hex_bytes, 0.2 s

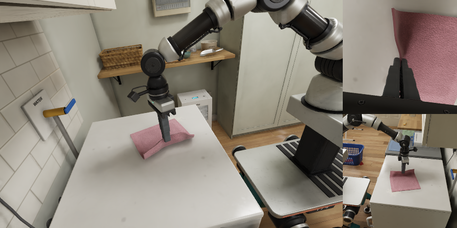R -61 403 496, 2 100 -4, -45 5 89, 3. Camera 1305, -6 52 85, 99 11 0

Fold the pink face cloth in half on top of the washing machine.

7FD9357AD808811805FF0
